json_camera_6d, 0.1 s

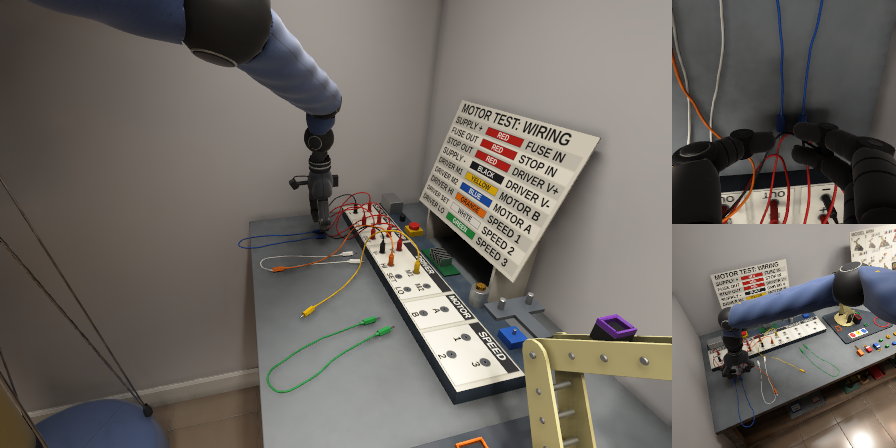R -42 -2 1037, 0 83 56, -19 -55 81, 19, tips 0 -22 159, 15 20 160, -15 20 160. Base. Camera 538, 0 -88 -47
{"arm": {"position": [-0.042, -0.002, 1.037], "rotation": [-0.982, 0.107, -0.152, -0.187, -0.554, 0.812], "gripper": 0.019, "thumb": [0.000, -0.022, 0.159], "index": [0.015, 0.020, 0.160], "middle": [-0.015, 0.020, 0.160]}, "base": [0.000, 0.000, 0.000]}

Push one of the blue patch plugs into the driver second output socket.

{"arm": {"position": [-0.054, 0.017, 1.045], "rotation": [-0.982, 0.108, -0.152, -0.187, -0.553, 0.812], "gripper": 0.019, "thumb": [0.000, -0.022, 0.159], "index": [0.015, 0.020, 0.159], "middle": [-0.015, 0.020, 0.160]}, "base": [0.000, 0.000, 0.000]}
